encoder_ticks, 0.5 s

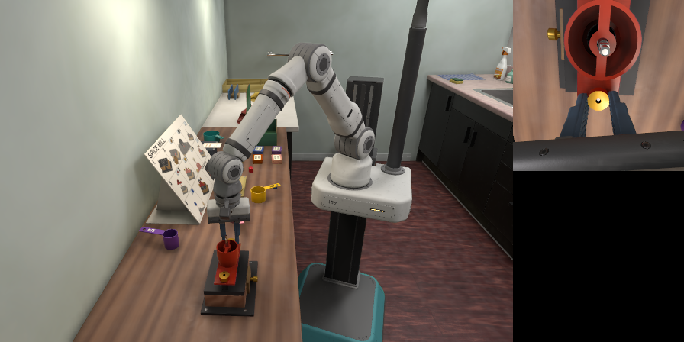R joints 28 36 96 0 48 126, 562 -263 114, 0 0 -100, 45 -89 0, 24. Torso joints 545. Base. Camera 1231 90 704, -83 -33 -45, -36 93 -2
2362,2458,3138,2047,2597,3477,24,545,0,0,2048

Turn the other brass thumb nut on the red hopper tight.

2364,2460,3136,2048,2598,3727,18,545,0,0,2048
